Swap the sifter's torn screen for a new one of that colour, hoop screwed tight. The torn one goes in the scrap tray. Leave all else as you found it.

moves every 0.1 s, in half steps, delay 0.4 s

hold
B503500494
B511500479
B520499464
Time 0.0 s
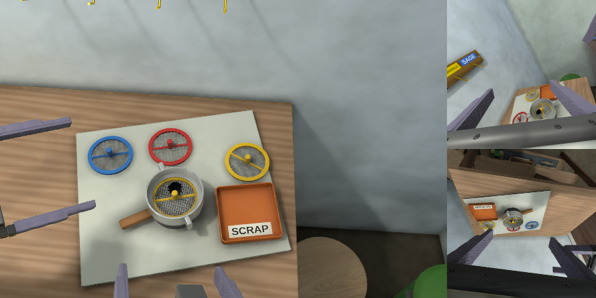C557 R492669305480573565403478495128e565659236 L455664348587523543533536413128e351708318

R504502502 B523499459
L504502502 B519500467
B509500484
L496498498
hold
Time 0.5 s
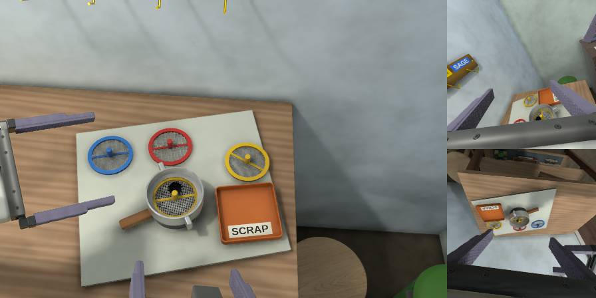C557 R502669306486573567403478504128e567659230 L468664352591524534525536410128e362708331

R500500500
hold
hold
hold
hold
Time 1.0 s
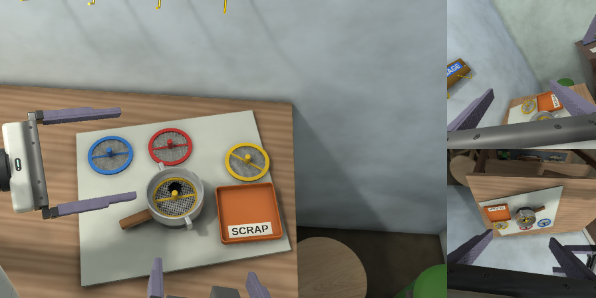C557 R504669306488573567403478507128e568659228 L472664353592523532522536409128e365708335

hold
R497516519493504501460 L500522504501492507460
R490534540486508501460 L498548508499484515460
R485546556481512501460 L495566513498480520460
R485552565478516502500 L494574515499476522500
R483554568478516502460 L495578513500474525460
R483556568477516501478 L493578512500474525460
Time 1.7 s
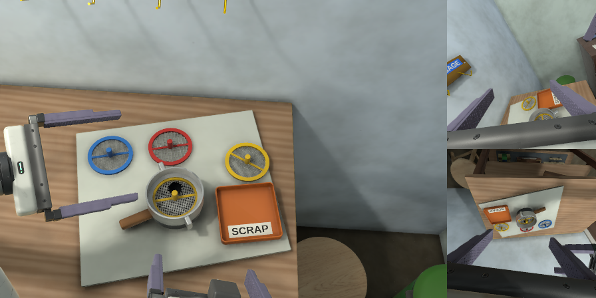C557 R503673310490577563403478511128e567659237 L472669354588529537526537411128e366708335

R483558568476516503500 L489576512498474524464
R483556568477516504500 L485576510497476526500e522498505
R483556568478516502500 L484574505495478522500e507484515
R481556567477516501500 L483570502491482516500e491480516
R480554569477516501500 L481566497481490506500e465488506
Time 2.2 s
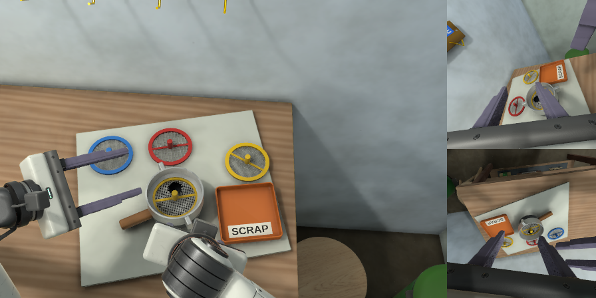C557 R498688329496589545407481530076e558661263 L470690358568547556537544418048e372711334

R480554569477516504500 L482564490470498493500
R481554567477516504500 L481562485466504486500
R481554567478516502500 L477558483466504486500
R481552567480516503500 L477554483466504486500
R483548564480514503500 L476552485468502487500
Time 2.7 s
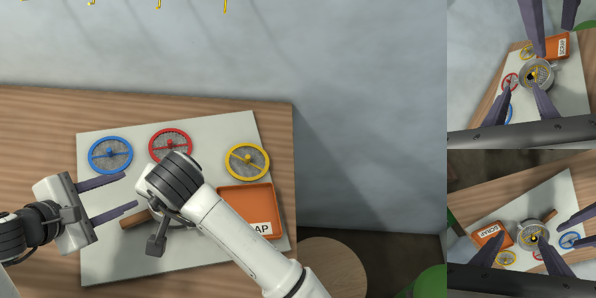C557 R493703347500597523413489548076e543664282 L465710357556561556544536418048e366709335

R486538551486510501500 L480542487476502489500
R490526535490508501500 L485530490483502493500
R497512519 L494514494490500497500
L498504499
R501500503
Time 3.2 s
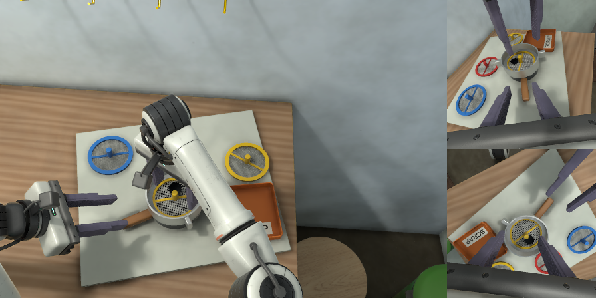C557 R488717364501600502420499560076e521664297 L459724353566567536544505410048e347710324

L500500500
R500502500500502500503 L502502501
R500506500500510500500 L507510504
R500512500500518500500 L511518506500502500500
R500518500500524500500 L513522505
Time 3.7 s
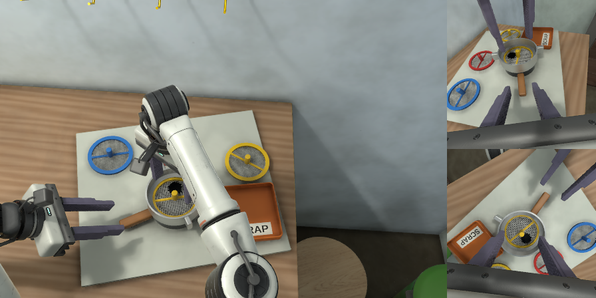C557 R488719366500600500421500562076e517663298 L458726352567567533544500410048e345710323

R502520501500528500500 L515522506
R502522501500530500500 L514522508
R500522500500532500500 L514522508
R500522500500532500500 L515522506
R500520500500528500500 L512522507
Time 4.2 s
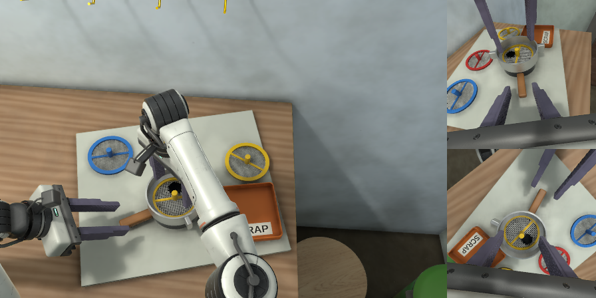C557 R488722366500600500434500575079e517665298 L461731354567567532543500410048e347712322

R500516500500522500500 L511520506
R500512500500522500500 L511516506500500500460
R500506500500536500500 L507508504500500500460
R502502501500556500500 L502502501500500500460
R500500500501578498500 L500500500
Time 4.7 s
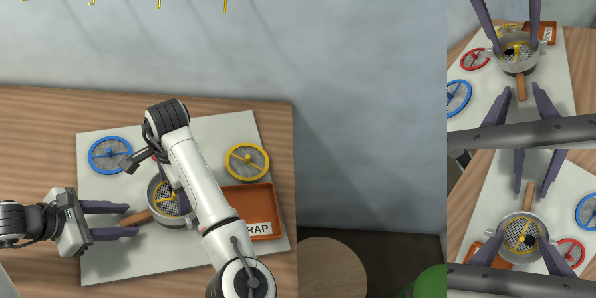C557 R488728366500600500457500590079e517669298 L465737356567567532543500410048e350715321

R500500500501596498500 L500500500500500500460
R500500500500604500500 L500500500500500500479
R500500500500602500500
R500500500500588500500
R498500499500566500500
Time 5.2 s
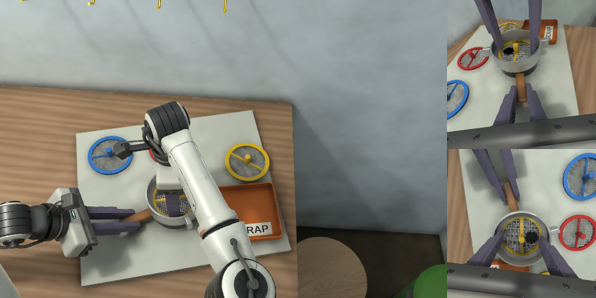C557 R488729367500600500517500598079e517670298 L466738356567567532543500410020e350715321

R500500500500536500500
R500500500500512500500
hold
hold
R500500500500498500524
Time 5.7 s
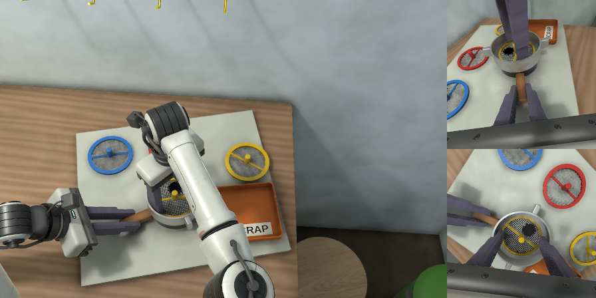C557 R488729367500600500577500564079e516671298 L466738356567567532543500410020e350715321

R499500502500496500500
R499500502500492500500
R500500500500488500500
R500500500500480500500
R500498500500468500500
R500498500500450500500
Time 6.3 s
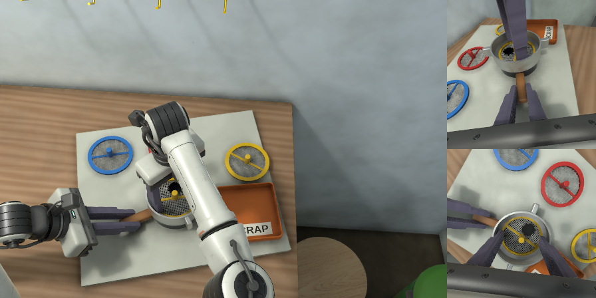C557 R488729367500600500577500564079e516671298 L466738356567567532543500410020e351715321

R500500500500432500500
R500500500500416500500
R500500500500404500500
R500500500500398500500
R500500500500398500500
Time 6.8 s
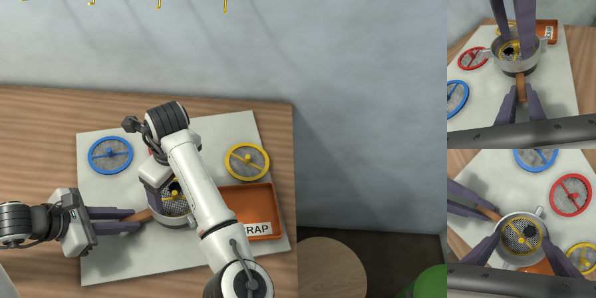C557 R488729367500600500551500586095e516670298 L466738356567567532544500410020e351715321

R500500500500398500500
R500500500500396500500
R500500500500396500500e500502500
R500500500500398500500
R500500500500398500500
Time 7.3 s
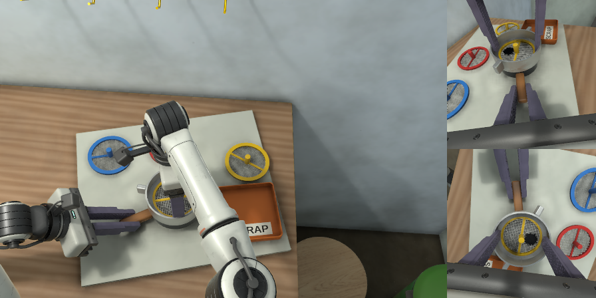C557 R488729367500600500461500592095e517668298 L466738356567567532544500410020e351715321

R500500500500396500500
R500500500500396500500
R500500500500398500500
R500500500500398500500
R500500500500396500500
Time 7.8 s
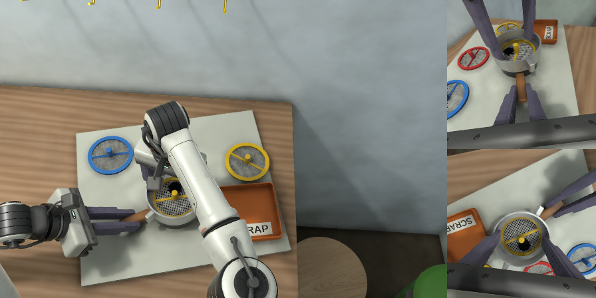C557 R488729367500600500402500518095e518667298 L466738356567567532544500410020e351715321

R500500500500396500500
R500500500500398500500
R500500500500398500500
R500500500500398500500
R500500500500398500500
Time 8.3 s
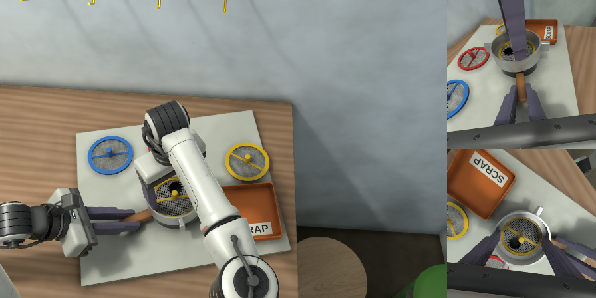C557 R488728367500600500431500427095e518666298 L466738356567567532544500410020e351715321

R500500500500396500500
R500500500500396500500
R500500500500398500500
R500500500500398500500
R500500500500396500500
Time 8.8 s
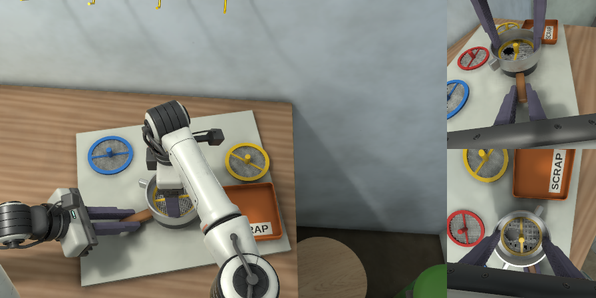C557 R488728367500600500513500401095e518665298 L466738356567567532544500410020e351715321

R500500500500396500500
R500500500500400500500
R500500500500416500500
R500500500500434500500
R500500500500462500500
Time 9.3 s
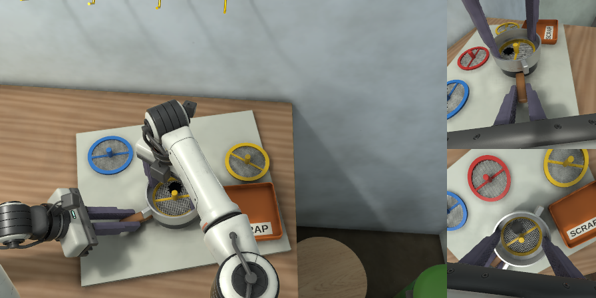C557 R488728367500600500594500466095e518663298 L466738356567567532544500410020e351715321

hold
hold
R500500500500500500490
hold
hold
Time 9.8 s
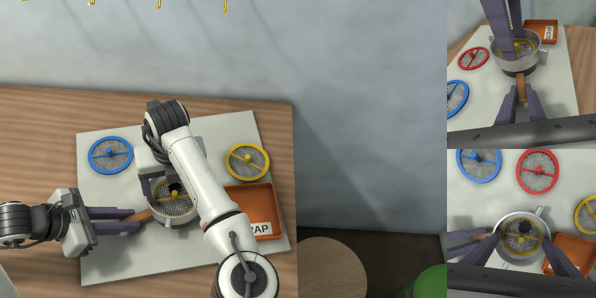C557 R488728367500600500597500525095e518663298 L466738356567567532544500410020e351715321

hold
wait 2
R500500500500526500500
R500500500500556500500
R500500500500582500500e502510496
R500500500500598500500
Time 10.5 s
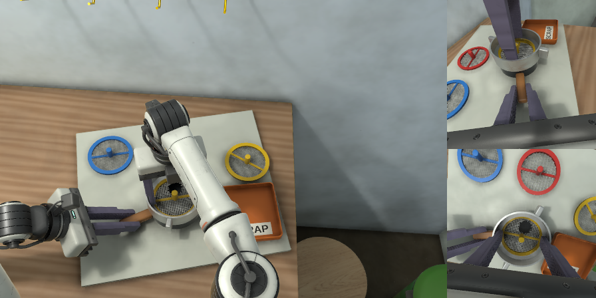C557 R488728367500600500597500525085e518663298 L466738356567567532544500410020e351715321

R500500500500606500500
R500500500500608500500
R500500500500606500500
R500500500500606500500
R500500500500608500500
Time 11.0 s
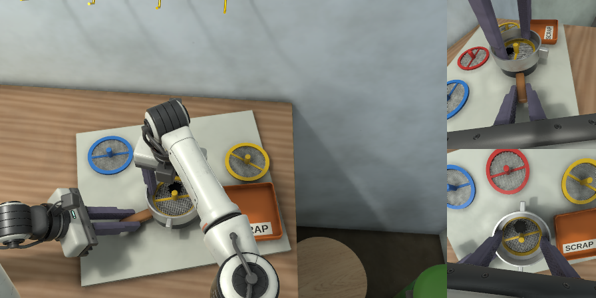C557 R488728367500600500591500458085e518664298 L466738356567567532544500410020e350715321

R500500500500608500500
R500500500500606500500
R500500500500606500500
R500500500500608500500
R500500500500608500500
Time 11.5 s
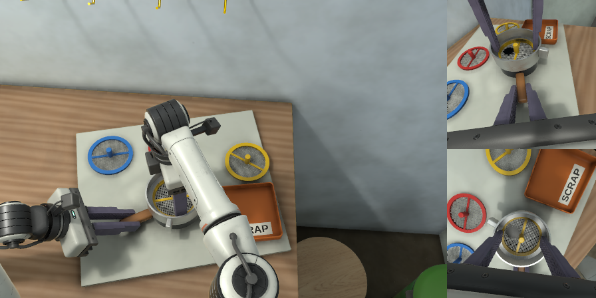C557 R488728367500600500510500401085e518665298 L466738356567567532544500410020e350715321

R500500500500606500500
R500500500500606500500e498514499
R500500500500608500500
R500502500500608500500
R500500500501606498500
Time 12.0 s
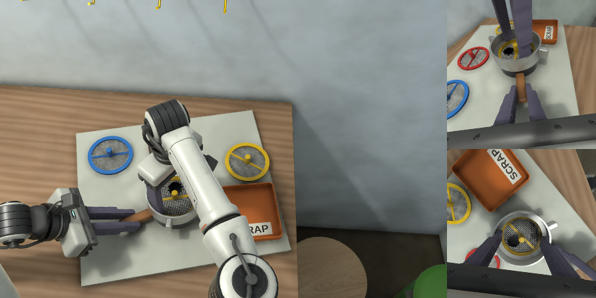C557 R488728367500600500420500440085e518665298 L466738356567567532544500410020e350715321

R500500500500606500500
R500500500500608500500
R501500498500608500500
R498500499500606500500
R500500500500606500500
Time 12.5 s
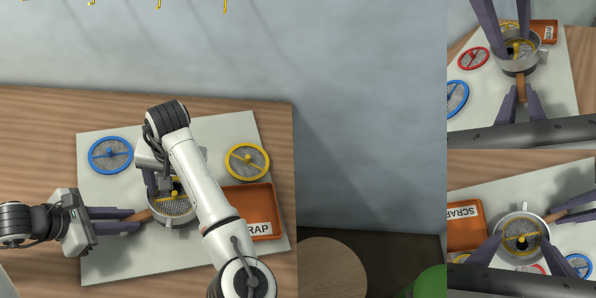C557 R488728367500600500407500538085e517668298 L466738356567567532544500410020e350715321

R500500500498608499500
R500500500498608499500
R500500500500606500500
R500500500500604500500
R500500500500588500500
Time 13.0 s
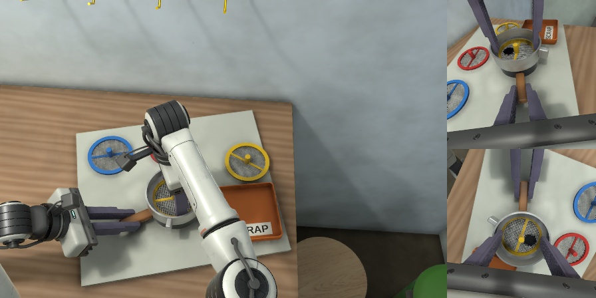C557 R488728367500600500485500599085e517669298 L466738356567567532544500410020e350715321

R500500500500566500519
R501500498500534500500
hold
R500500500
hold
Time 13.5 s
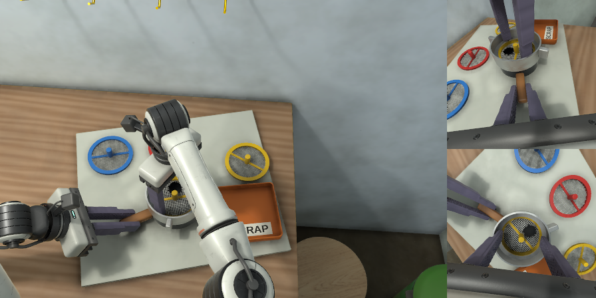C557 R488728367500600500566500575085e516670298 L466738356567567532544500410020e350715321

hold
hold
hold
hold
R500500500500486500500
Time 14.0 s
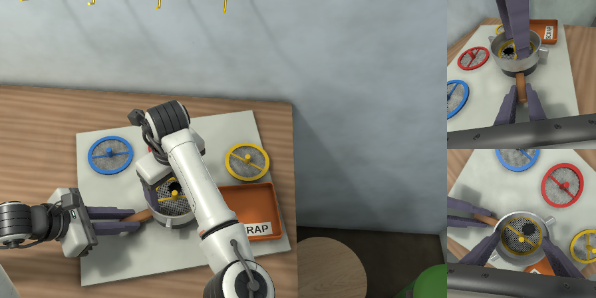C557 R488728367500600500576500565096e516671298 L466738356567567532544500410020e350715321

R500500500500470500500
R500500500500450500500
R500500500500432500500
R500500500500416500500
R500500500500402500500
R500500500500396500500
R500500500500396500500
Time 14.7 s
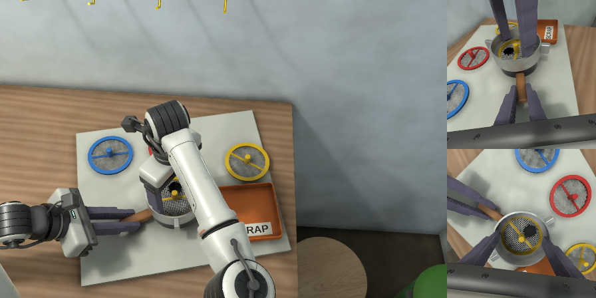C557 R488728367500600500548500588096e517670298 L466738356567567532544500410020e350715321

R498500499500396500500
R498500499500396500500
R498500499500396500500
R500500500500396500500
R500500500500396500500
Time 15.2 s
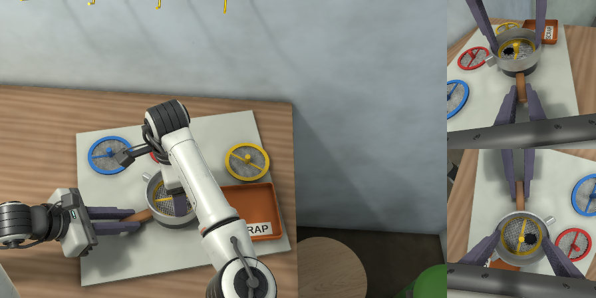C557 R488728367500600500455500589096e517668298 L466738356567567532544500410020e350715321

R500500500500398500500
R500500500500398500500e501504498
R501500498500396500500
R501500498500396500500
R500500500500396500500
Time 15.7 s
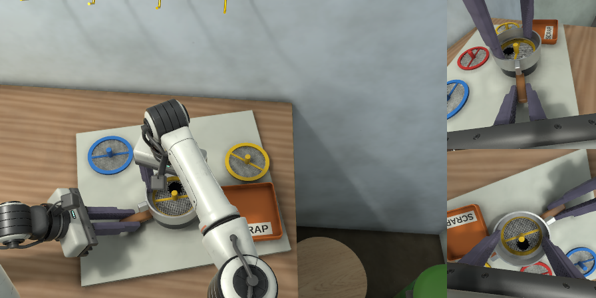C557 R488728367500600500402500520096e517666298 L466738356567567532544500410020e350715321

R500500500500396500500
R500500500500396500500
R500500500500396500500
R500500500500396500500
R500498500500396500500
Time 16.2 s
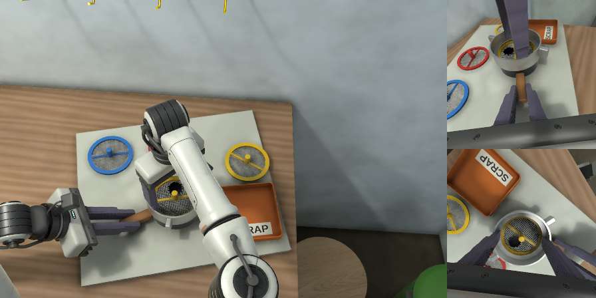C557 R488728367500600500437500422096e518665298 L466738356567567532543500410020e350715321

R502498501500398500500
R502498501500398500500
R500498500500398500500
R500498500500396500500
R500498500500396500500
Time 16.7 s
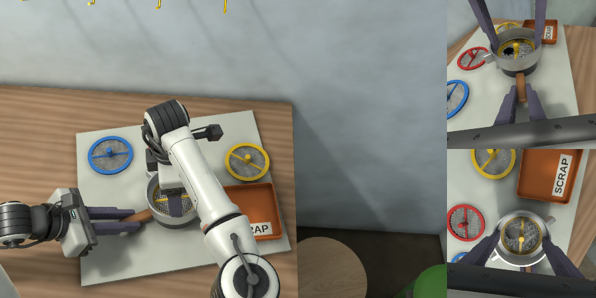C557 R488727367500600500532500405096e518664298 L466738356567567532543500410020e350715321

R500498500500398500500
R500498500500400500500
R499496502500414500500
R499494502501434498500
R500492500501464498500
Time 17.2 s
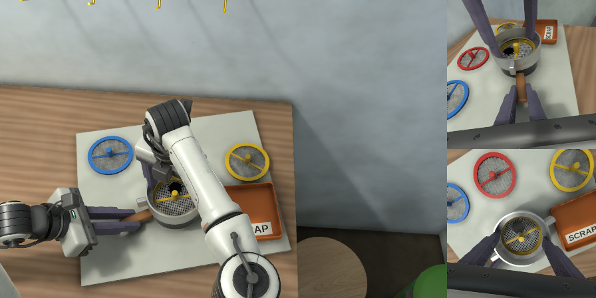C557 R488727367500600500597500475096e518663298 L466738356567567532543500410020e350715321

R500490500
R500492500
R500496500500500500500
hold
hold
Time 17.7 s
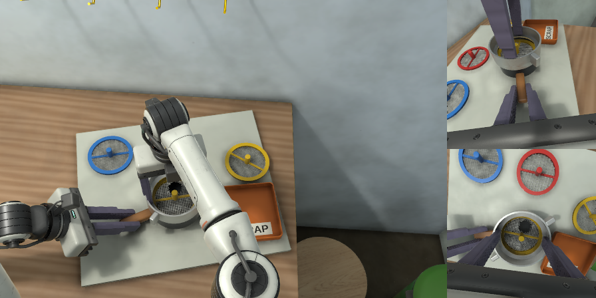C557 R488726367500600500597500525096e518662298 L466738356567567532544500410020e351715321

R504470497
R513442493500502500500 L500500500500502500524
R540442481500508500500
R571460466500516500500
R589474458500520500500
R594484453499520502500e576506453 L500496500500498500500
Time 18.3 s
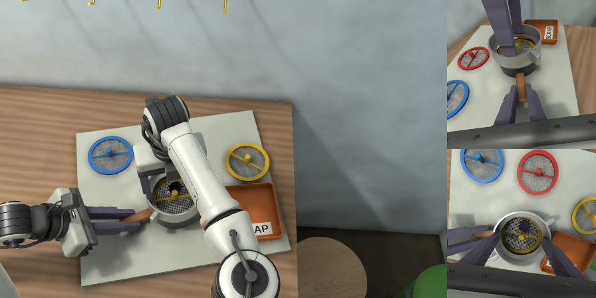C557 R488721366500600500597500525096e519659298 L466738356567567532543500410020e350715321

R593488455499520502500 L499474502501494498500
R594490453500520500500 L503450504501488498500
R593488455500520500500 L517434507500482500500
R595488456498520499500 L534430512500478500500
R595488456498520499500 L554446518501478498500
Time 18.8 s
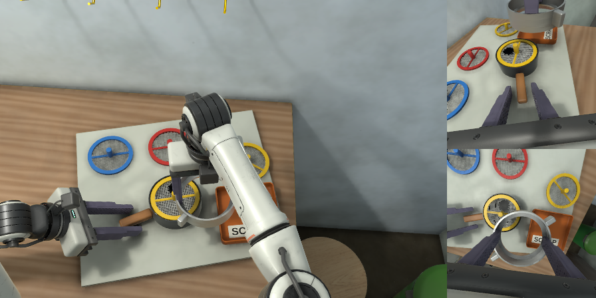C557 R510713356500600500600500509096e539658286 L466737356567567532544500410044e351715322

R593488455500520500500 L565464522503480499500
R593488455500520500500 L558476518502486501500
R587490458498518499500 L543486512500490500500
R568490467498514499500 L521494507
R549492477500510500500
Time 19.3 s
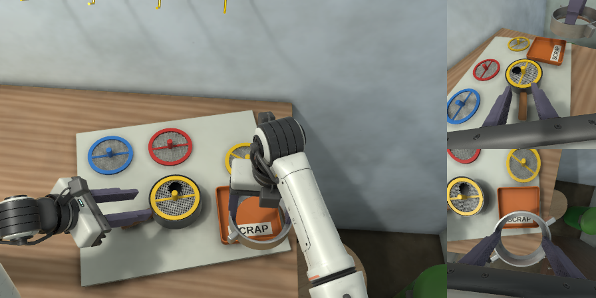C557 R536710344500600500599500490096e554657270 L475721360561566544559500419044e373717329

R526496487500506500500
R507498495
hold
hold
hold
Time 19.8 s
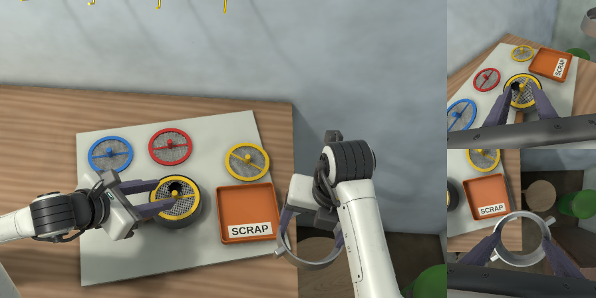C557 R556708335500600500597500476096e559657261 L483718362557566548564500423044e382716330

hold
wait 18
L510512508500500500490
L517524514
L520530518
L521530516
